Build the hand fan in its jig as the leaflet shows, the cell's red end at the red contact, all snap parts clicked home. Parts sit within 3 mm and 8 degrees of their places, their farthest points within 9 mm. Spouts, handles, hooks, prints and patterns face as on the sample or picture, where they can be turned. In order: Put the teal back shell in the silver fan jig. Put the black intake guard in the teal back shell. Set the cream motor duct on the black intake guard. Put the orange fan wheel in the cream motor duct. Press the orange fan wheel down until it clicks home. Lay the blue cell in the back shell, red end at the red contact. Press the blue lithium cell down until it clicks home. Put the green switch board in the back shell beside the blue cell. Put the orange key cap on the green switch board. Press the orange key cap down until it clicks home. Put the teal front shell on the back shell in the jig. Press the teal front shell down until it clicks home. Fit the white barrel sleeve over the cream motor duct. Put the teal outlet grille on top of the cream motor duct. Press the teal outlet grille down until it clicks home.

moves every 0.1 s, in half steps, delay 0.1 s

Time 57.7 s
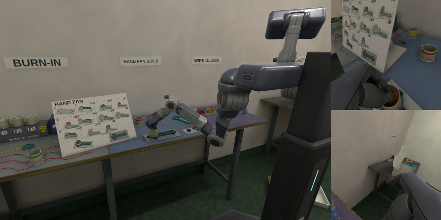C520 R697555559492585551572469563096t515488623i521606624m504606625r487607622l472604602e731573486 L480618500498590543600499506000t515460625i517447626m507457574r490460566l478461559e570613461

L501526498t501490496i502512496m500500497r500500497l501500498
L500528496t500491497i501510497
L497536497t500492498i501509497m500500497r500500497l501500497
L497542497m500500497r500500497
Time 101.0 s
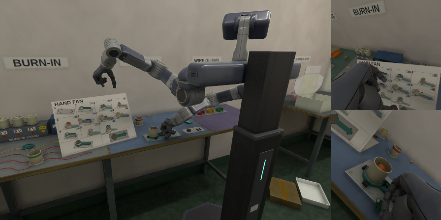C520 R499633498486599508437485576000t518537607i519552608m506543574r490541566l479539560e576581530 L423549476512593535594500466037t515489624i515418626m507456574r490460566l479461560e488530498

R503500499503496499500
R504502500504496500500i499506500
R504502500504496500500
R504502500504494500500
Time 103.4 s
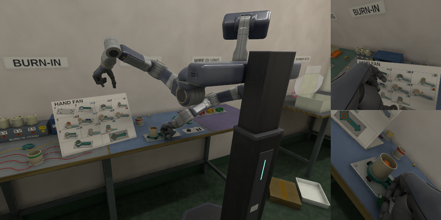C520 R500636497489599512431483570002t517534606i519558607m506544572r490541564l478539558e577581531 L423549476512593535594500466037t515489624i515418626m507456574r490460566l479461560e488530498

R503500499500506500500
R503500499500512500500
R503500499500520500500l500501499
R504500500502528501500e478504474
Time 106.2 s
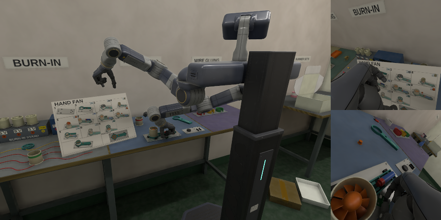C520 R501636499504600504567494574002t517534606i518558608m506543570r491541563l479540556e555579495 L423549476512593535594500466037t515489624i515418626m507456574r490460566l479461560e488530498

R503500499497522501500
R503498499499516502500
R503498499499508502500
hold
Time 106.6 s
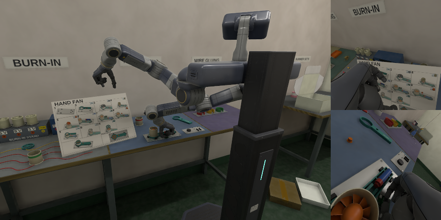C520 R501636499503600502578496563002t517534606i518558608m506543570r491541563l479540556e553576491 L423549476512593535594500466037t515489624i515418626m507456574r490460566l479461560e488530498

R504500500
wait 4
Rt500499500i500501500
Rt500497500i500502500
Rt500496502i499504500
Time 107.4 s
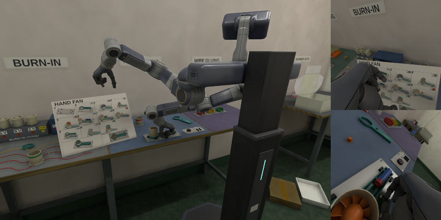C520 R501636499503600502578497563002t517534606i518558608m506543570r491541563l479540556e554576492 L423549476512593535594500466037t515489624i515418626m507456574r490460566l479461560e488530498

Rt500495501i499505500
Rt499489501i498512500m500500502r500500501l500500501
Rt499487501i499511500r500500502l500500502
Rt499487501m500500503
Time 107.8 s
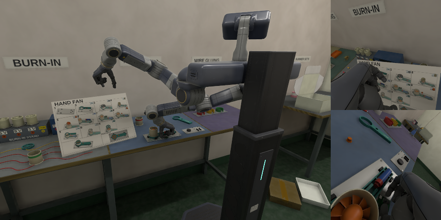C520 R501636499503600502578497563011t517528607i517565608m506543571r491541563l479540556e554576492 L423549476512593535594500466037t515489624i515418626m507456574r490460566l479461560e488530498

Rt500491499r500500502
R503500499t500494499l500499501
Rt500497499m500500501
R501498498500498500500t501499499
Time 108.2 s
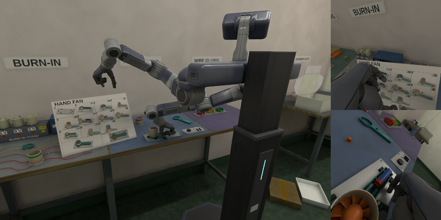C520 R501636499503600502578497563027t516517607i517572608m506543574r491541565l479540558e554576492 L423549476512593535594501466037t515489624i515418626m507456574r490460566l479461560e488530498

R499498497500496500500l500500501
Rt502500499
R503498499502498501500t501501499
R503498499t500503500
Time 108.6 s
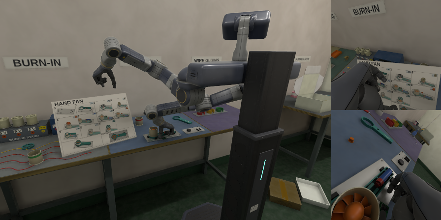C520 R500636498503600502577497564026t518517607i517572608m506543574r491541566l478539560e553576491 L423549476512593535594500466037t515489624i515418626m507456574r490460566l479461560e488530498

Rt499504500
R503500499
R503502499t499502500
R503502499
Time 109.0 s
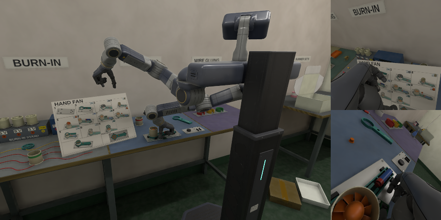C520 R500636498503600503576496564023t517520606i517572608m506543574r491541566l478539560e553576491 L423549476512593535594500466037t515489624i515418626m507456574r490460566l479461560e488530498

R504502500
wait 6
Rt500500501
hold
hold
hold
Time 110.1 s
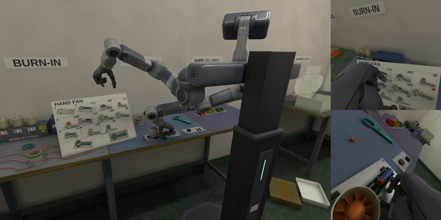C520 R500636498502600502576497565021t516522606i517572608m506543574r491541566l478539560e553576491 L423549476512593535594500466037t515489624i515418626m507456574r490460566l479461560e488530498

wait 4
Rt501499501
hold
hold
hold
Rt500498501
hold
hold
Rt501504500i501495500
hold
Ri500495500
Rt500502500i500495500
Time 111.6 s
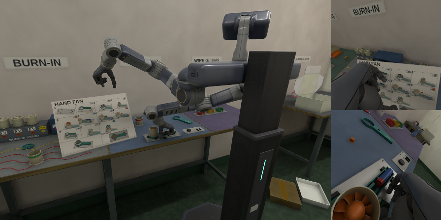C520 R500636498502600502576497565017t517524606i518569608m506543574r491541566l478539560e553576491 L423549476512593535594500466037t515489624i515418626m507456574r490460566l479461560e488530498

Rt500502501i500495500
Ri500495500
Rt501503501i501495500
Rt501503500i501495500
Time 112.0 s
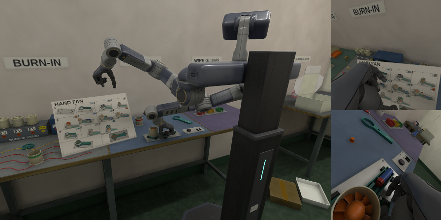C520 R500636498502600503576497565011t517527606i518563608m506543574r491541566l478539560e553576491 L423549476512593535594500466037t515489624i515418626m507456574r490460566l479461560e488530498

R504502500t501504500i501495500
Rt500503500i500495500
Rt500500501i500499500
Rt500501499i500497498m500500499r500500499l501500499
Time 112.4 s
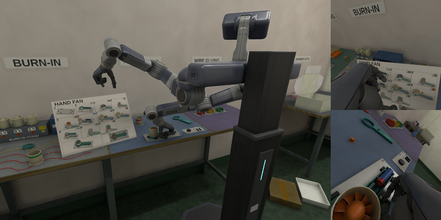C520 R500636499502600503576496564005t518531606i518558609m506543574r491541566l478539560e553576491 L423548476512593535594501466037t515489624i515418626m507456574r490460566l479461560e488530498

Rt500502498i501496497m500500497r499500497l501500497
Rt500502499
Rt500503500i500497499m500500497r500500497
Rm500500497r500500497l500500498
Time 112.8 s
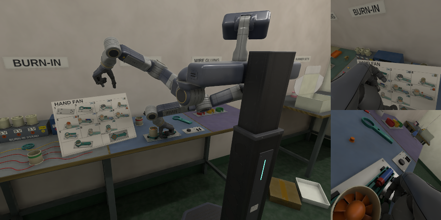C520 R500637498502600503576496565003t518532605i519556607m506543571r490540563l479539557e553576491 L423549476512593535594500466037t515489624i515418626m507456574r490460566l479461560e488530498

Ri500496499m500500497l500500498
R504502500m500500497r500500497l500500498
Rt500501499m500500497l501501498 L503498499
hold
Rm500501498r500501498l500501498
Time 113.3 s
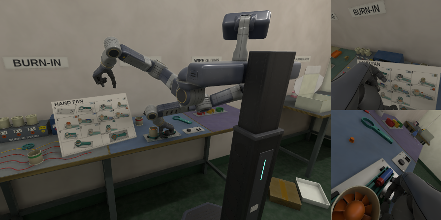C520 R500637498502600503576496565002t518534606i519557607m507543567r490540559l479540554e553576491 L423548476512593535594501466037t515489624i515418626m507456574r490460566l479461560e488530498

hold
hold
R503498499m500500499r499501499l500501499
hold
R504496500i501497498r500501500
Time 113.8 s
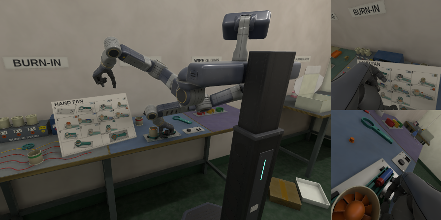C520 R500636498503600503576496564002t518533606i518557608m507544565r490542557l478541552e553576491 L423548476512593535594500466037t515489624i515418626m507456574r490460566l479461560e488530498

R504494500l501500501
Rm500500501
R503496499r500500501
hold
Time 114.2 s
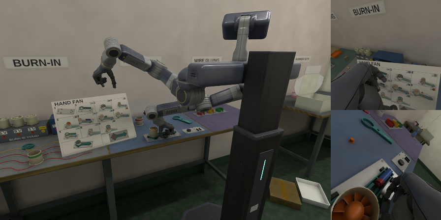C520 R500636498503600503576496564002t518533606i519557607m507544565r490542558l479541553e553576491 L423548476512593535594500466037t515489624i515418626m507456574r490460566l479461560e488530498

hold
R504494500500494500500
R504490500500488500500
R502488501500482500500e505498526
R502486501500476500500e506488536
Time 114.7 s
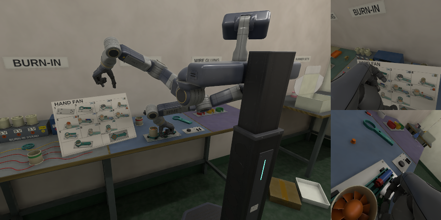C520 R500635498503600503573496568002t518533606i519557607m507544566r490542558l479541553e554577493 L423548476512593535594500466037t515489624i515418626m507456574r490460566l479461560e488530498

R504488501500470500500e507496537
R502490501500466500500e511504532
R501494503500466500500
R501496503500468500500
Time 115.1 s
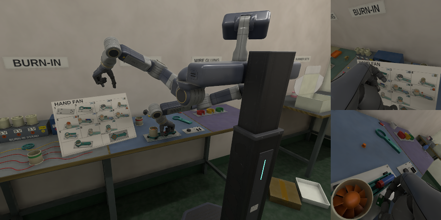C520 R500633499502600503557496582002t518533606i519557607m507544566r490542558l479541553e556576501 L423548476512593535594500466037t515489624i515418626m507456574r490460566l479461560e488530498

R499496502500468500500
R499494502500466500500
R499494502500466500500
R499496502499466502500
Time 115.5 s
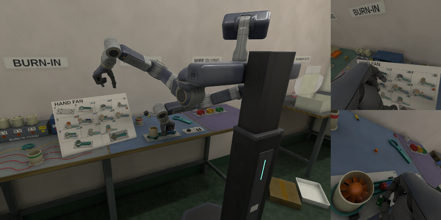C520 R499632499501600503534496594002t518533606i519557607m507544566r490542558l479541553e559578507 L423548476512593535594500466037t515489624i515418626m507456574r490460566l479461560e488530498

R501496503499466502500
R500496504500466500500e512494530
R497496507500468500500
R495496509500468500500
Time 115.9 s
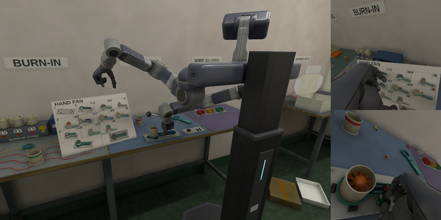C520 R499631500500600503508497600002t518533606i519557607m507544566r490542558l479541553e562578514 L423548476512593535594500466037t515489624i515418626m507456574r490460566l479461560e488530498

R492498510500466500500
R491500514500466500500
R489500517499466502500
R489500519499468502500
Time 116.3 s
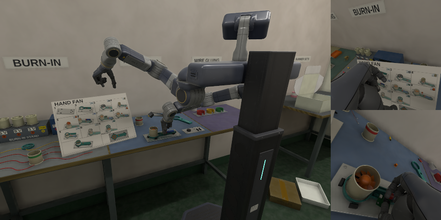C520 R497631503500600503483497598002t518533606i519557607m507544566r490542558l479541553e565578520 L423548476512593535594500466037t515489624i515418626m507456574r490460566l479461560e488530498

R489500517500474500500e516490525
R492500514502478501500
R495500509499484502500
R499500504499490502500
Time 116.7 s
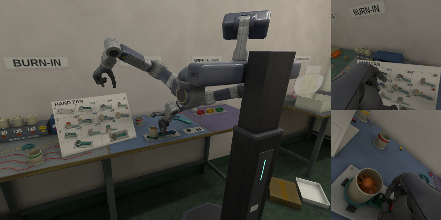C520 R494631507499600503462496593002t518533606i519557607m507544566r490542558l479541553e569576526 L423548476512593535594500466037t515489624i515418626m507456574r490460566l479461560e488530498

R501498503500496500500
hold
hold
hold
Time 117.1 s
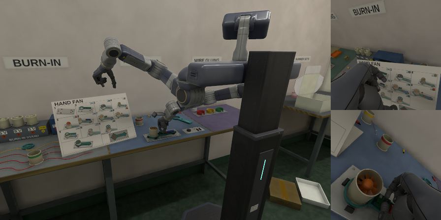C520 R493631508498600503458497591002t518533606i519557607m507544566r490542558l479541553e570576527 L423548476512593535594500466037t515489624i515418626m507456574r490460566l479461560e488530498

R503502499
R500504500500502500500
R500506500500504500500
R503508499
R503510499
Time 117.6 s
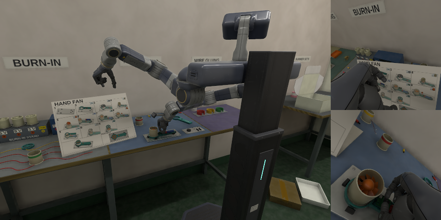C520 R493632508498600503459497591002t518533606i519557607m507544566r490542558l479541553e570577526 L423548476512593535594500466037t515489624i515418626m507456574r490460566l479461560e488530498

R503508499
R503504499
hold
hold
Rt500500499i500498500
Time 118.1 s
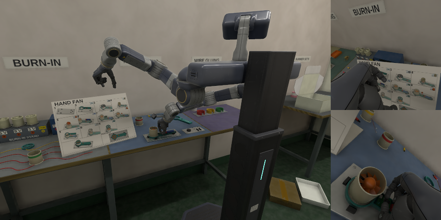C520 R493634508498600503460497591002t518533605i519557607m507544566r490542558l479541553e570578526 L423548476512593535594501466037t515489624i515418626m507456574r490460566l479461560e488530498

R503498499t500500501i500499500
Rt500498500i500502500
R503496499t500497500i500503500
R503490499t500495501i500504500
R503484499499500502500t500497500i499505500m500500501r500500501l500500501
R504480500496502509500t500499500i499505500m500499505r500499504
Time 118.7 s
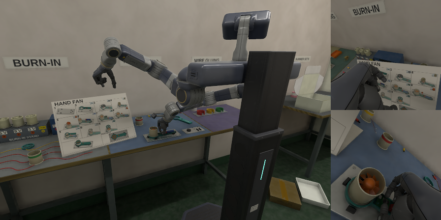C520 R493633507498600503460497591008t518529606i519560607m507544566r490542558l479541553e570577526 L423549476512593535594500466037t515489624i515418626m507456574r490460566l479461560e488530498

R507478503494504517500m500500506r500499505l500499502
R511478504489506524500m500500506r500499505l501498503e532506529
R514476503485506529500m500500504r500499503l501498503
R516476504487506529500r500500502l500499504
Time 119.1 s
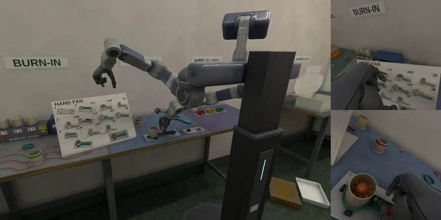C520 R494628508484599496463498593010t518529606i518564607m507544572r490541564l479540556e574578530 L423548476512593535594500466037t515489624i515418626m507456574r490460566l479461560e488530498

R513478505488506527500r500500502l500500502
R510484502490506522500l500500502
R508490501492504514500
R504494500
